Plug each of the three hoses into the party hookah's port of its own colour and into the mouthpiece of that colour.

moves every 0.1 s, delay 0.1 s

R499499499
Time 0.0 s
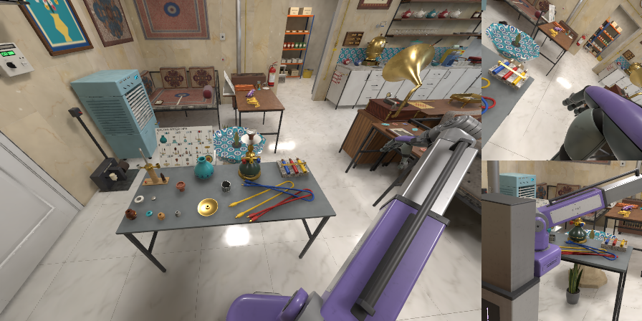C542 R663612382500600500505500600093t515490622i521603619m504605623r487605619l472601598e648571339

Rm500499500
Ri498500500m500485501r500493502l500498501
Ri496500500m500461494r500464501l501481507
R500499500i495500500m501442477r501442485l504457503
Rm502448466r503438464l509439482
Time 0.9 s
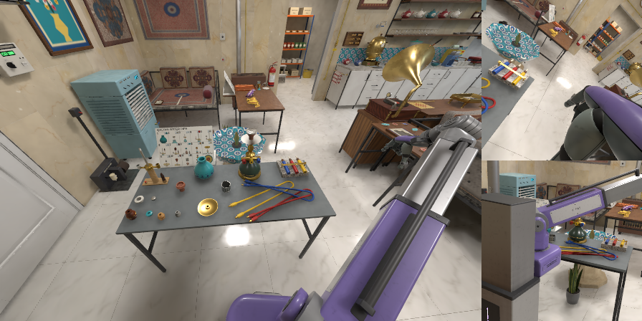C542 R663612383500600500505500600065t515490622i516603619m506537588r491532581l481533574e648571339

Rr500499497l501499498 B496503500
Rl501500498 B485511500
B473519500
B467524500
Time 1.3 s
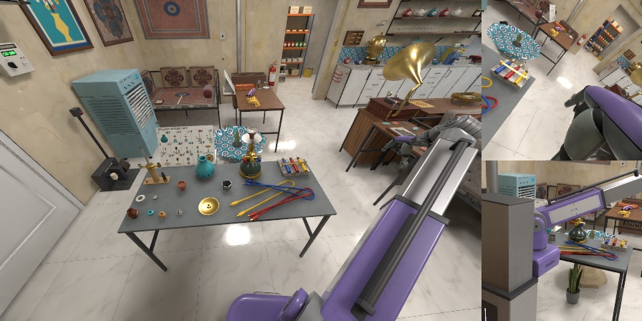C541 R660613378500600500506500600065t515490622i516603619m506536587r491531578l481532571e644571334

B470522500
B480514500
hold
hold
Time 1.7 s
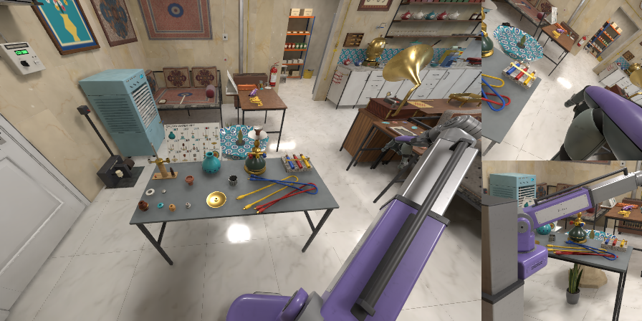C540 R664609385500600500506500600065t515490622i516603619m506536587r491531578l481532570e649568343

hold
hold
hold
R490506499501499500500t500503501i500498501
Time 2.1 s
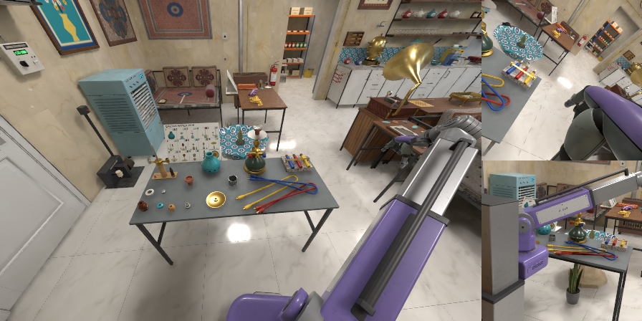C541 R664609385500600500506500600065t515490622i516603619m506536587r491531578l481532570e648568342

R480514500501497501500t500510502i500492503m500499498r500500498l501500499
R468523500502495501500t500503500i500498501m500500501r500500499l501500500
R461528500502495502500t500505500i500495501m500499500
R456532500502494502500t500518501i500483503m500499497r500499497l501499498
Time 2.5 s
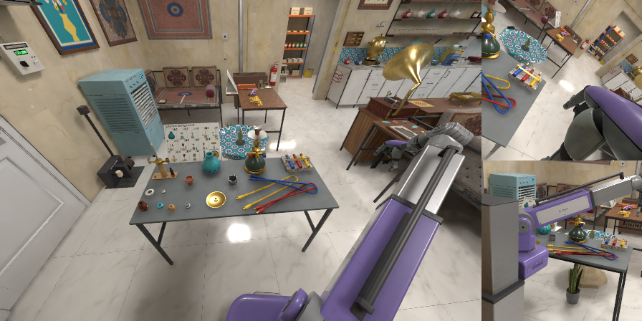C541 R653618386498600502500498600057t515496623i516599620m506536587r491531577l482532570e640576341

R454533500502494503500t500499499i500497501m500501500r500500501l500500501
R454534501503493503500t500499499i499500500m500501501r500500501
R454533500503493503500t500496498i499505499
R455533500503493503500i500499500
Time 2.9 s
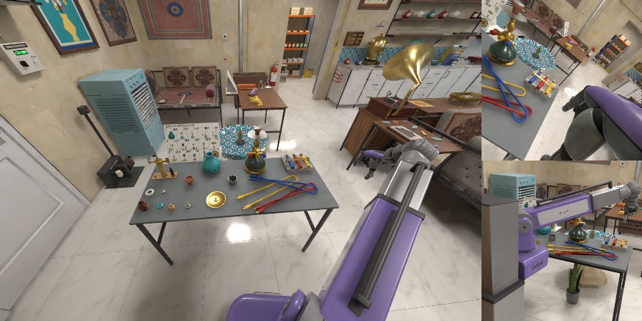C541 R635631386495600505491494599051t515499622i515594621m506536587r491531578l481532571e627589339

R457531500502494503500t500503499i500498500
R472520500t500508500i500491501m500499499r500500499l501500499
R488508500t500502500i499500500m501500500l501500500
Ri500502500m501500500
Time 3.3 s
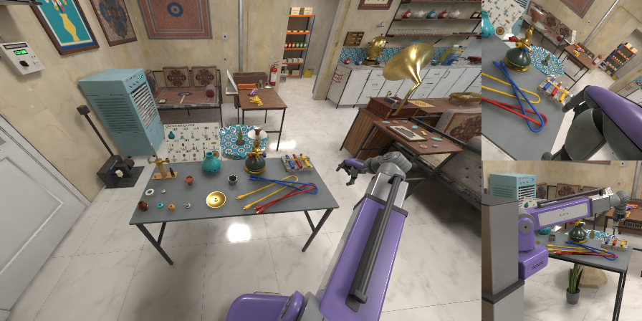C541 R623640386492599507486492599042t515505622i515588622m506536586r491531578l482532570e618597337

Rm500500501
hold
Rt500499500
hold
R500499499
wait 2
R501499499
R503499499 B500503500
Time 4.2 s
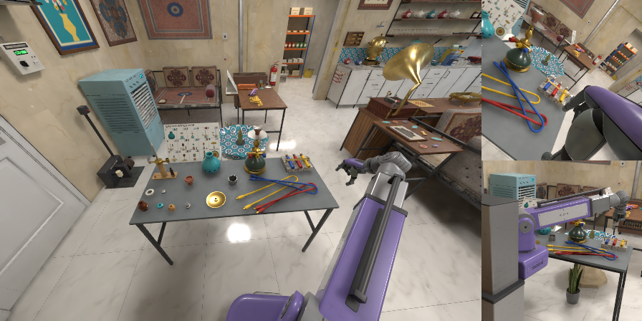C541 R623640386492599507486492599046t515503622i515592622m506536587r491531578l482532570e619597338

R506499499 B500506500
R508499499 B500509500
R511499499 B500511500
R513499499 B500513500
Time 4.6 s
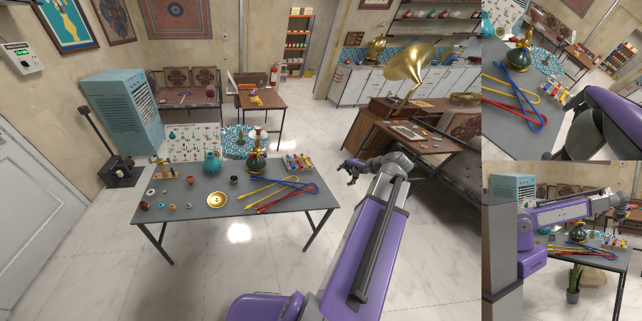C540 R625640388492599507485492599046t515503622i515592622m506536587r491531578l482532570e620598340

R514499499 B500514500
R515499499 B500515500
R515500499 B500515500
R515500498 B500515500
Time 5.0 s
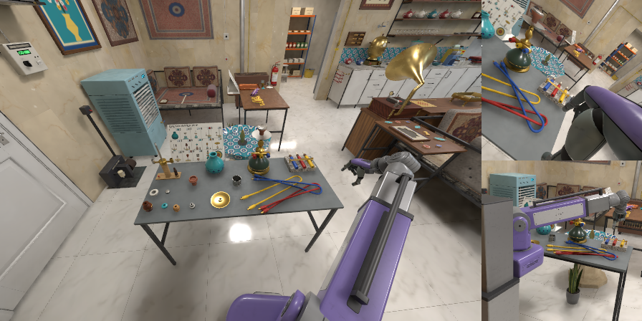C541 R628641388492599507486492599046t515503622i515592622m506536587r491531578l482532570e623598340

R513500498 B500514500
R512499499 B500512500
R509499499 B500509500
R507499499 B500507500
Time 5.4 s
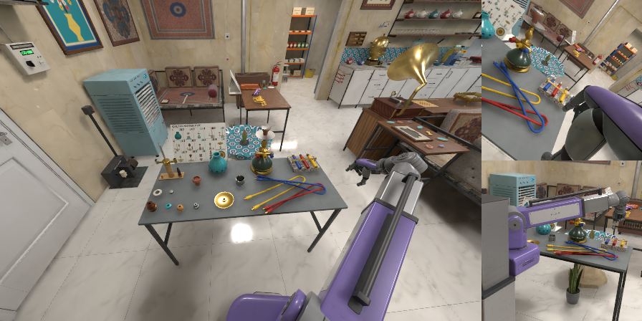C541 R636640386492599507486492599046t515503622i515592622m506536587r491531578l482532570e631597338

R504500499
hold
hold
hold
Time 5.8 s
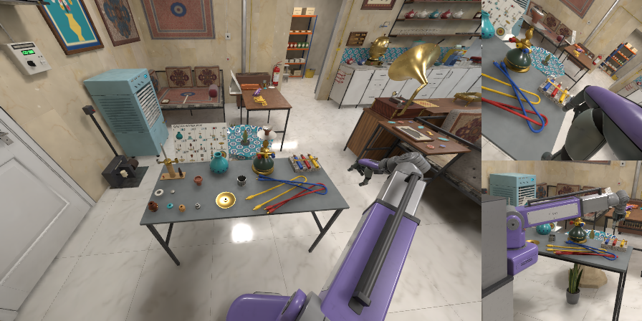C541 R639641386492599507486492599046t515503622i515592622m506536587r491531578l482532570e634598338

hold
R483513500501497501500t500501499i500498500
R466527501502495502500t500504495i500495496
R455535502502494503500t500505493i500495494
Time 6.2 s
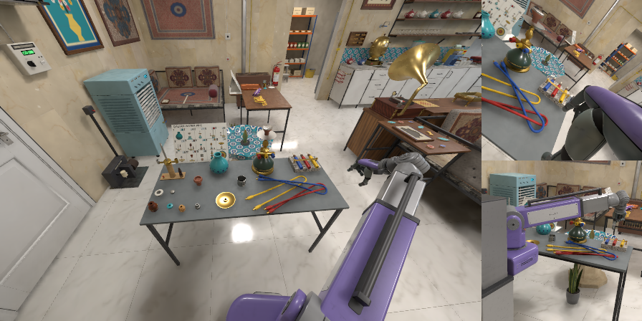C541 R635645386491599507483491598045t515504621i515591622m506536587r491531578l482532570e629603338

R454534501502494503500t500506500i500494500m500500499
R454533501502493503500t501516501i501484501m500499497r500499497l501500498
R454533500502493503500t500502495i500499496m500500499r499500500l500501500
R455533500502494503500t500499493i500501492m500500501r500500501
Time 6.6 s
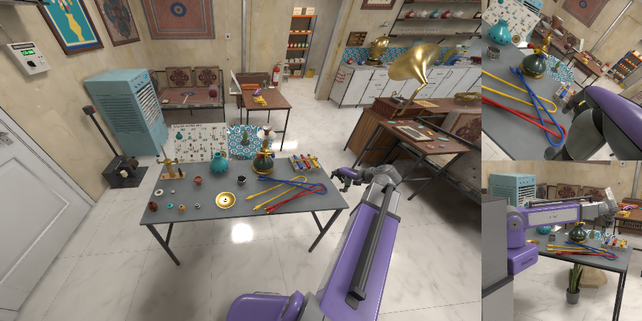C541 R617659387487599509475488596028t516515619i516579620m506536586r492531577l482532569e617616337

R455533500502494503500t499495492i499505491r500500501
R454533501502494503500t500501493i500499493l501500501
R455534501502494503500t501505494i501496493
R455534500502494504500t501506496i501496494
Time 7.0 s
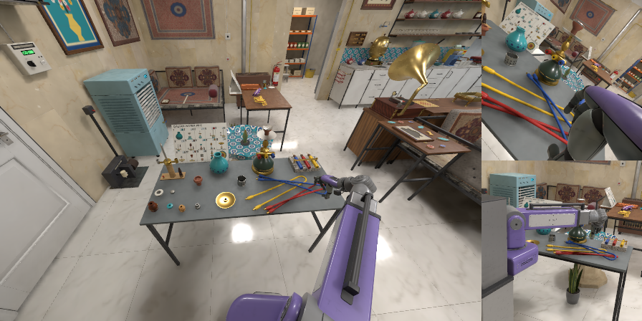C541 R599672387482598510468484594031t516513609i515582610m506536587r491531578l482533570e604628337

R455533500502494504500t501505497i501496496
R455532501502494503500t501505498i501496498
R455533501502493503500i501495500
R455534501501493503500t500504498i500495500
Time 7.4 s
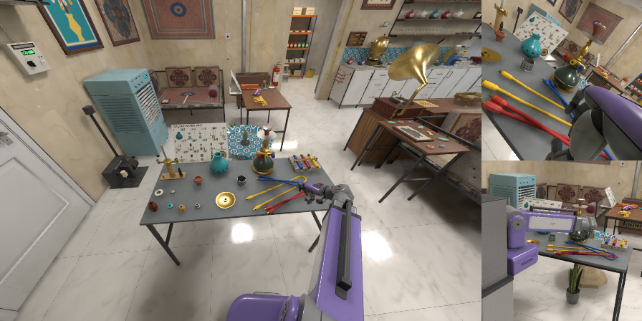C541 R581686388477597511461481590022t517520605i517577605m506536587r491531578l482532570e593641337

R456533500501494504500t500504499i500495500
R456532500501495504500t500504499i500495500
R459530501501495503500t501504500i501495500
R466525501501495502500i501495500
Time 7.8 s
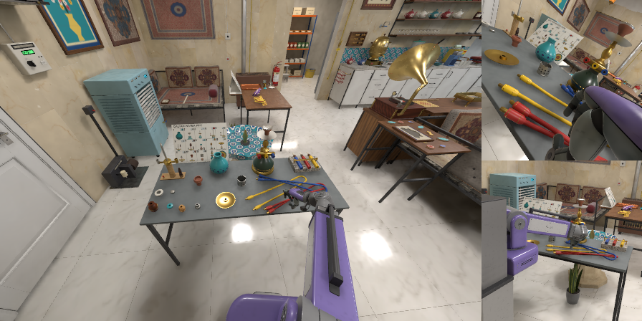C541 R563699388472595510455478586014t517524604i517571605m506536587r491531578l482532570e582652339

R475518500501496502500t500503500i500496500
R487510500i500497500
Rt500503500
Rt500499499i500498499
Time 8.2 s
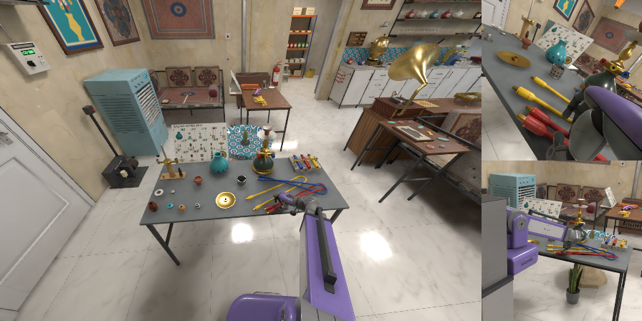C541 R554706388470595510452476584008t517528604i518566605m506536587r491531578l482532570e578657340

Rt500504498i501494497m500500497r500500497l501500498
R500499499t500501500i500500499m500501500r500500499l500500501
R499502498499499502500t500503500i500498499m500500499r500500499l501500500
R498508497498498504500t500500501i499503501m500500501r500500501l500500502
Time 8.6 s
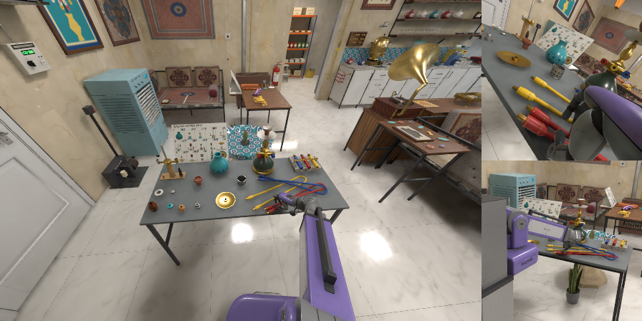C541 R554706388470595510452476584005t517530603i518563604m506536586r491531577l482532570e578657340

R498514496497497505500m500500501
R498516496497497505500
R498516497
R498513500
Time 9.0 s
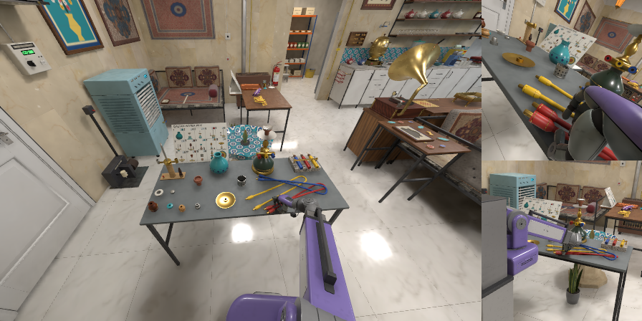C541 R553711386463593505450476583006t517530604i518565605m506536587r492531578l482532571e580663341

R498508501
R499504501
hold
Ri500501501
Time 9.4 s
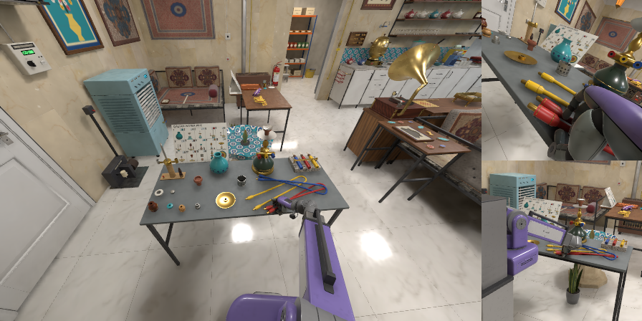C541 R552714387463593505450476583006t517530604i518565604m506536587r492531579l482532571e580665342

hold
hold
Ri499501502
R501502500t500502500i499500501
Rt500505500i500496500
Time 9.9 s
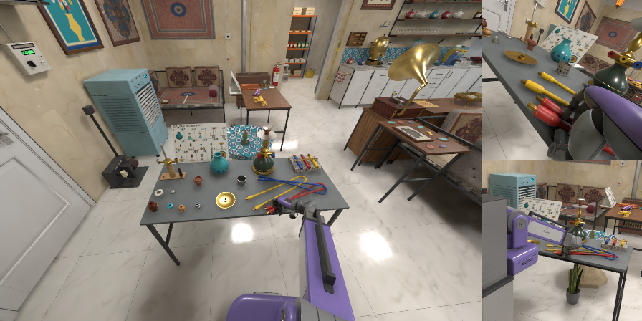C541 R552714387463593505450476583006t517530604i518565604m506536587r492531579l482532571e580665342

hold
Rt500504500i500496500
Ri501496500
Ri500501501
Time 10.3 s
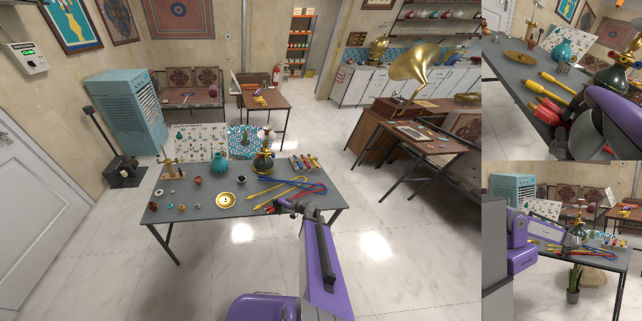C541 R552714387463593505450476583000t518535604i518562604m506536587r492531579l482532571e580665342

Rt500502500
Rt500502500
Rt500503500
Rt500503500
